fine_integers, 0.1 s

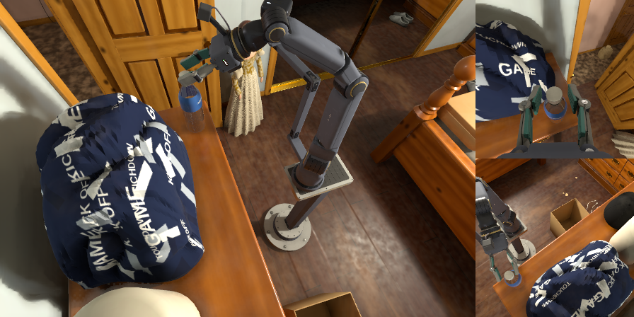R 498 -168 1511, 83 -26 -50, -30 -95 0, 48. Camera 541 316 1920, -17 -46 -87, -94 33 1
49758,-16813,151097,25715,-3943,14832,4754

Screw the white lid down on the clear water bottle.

49933,-16855,150930,26053,-3037,15123,4754
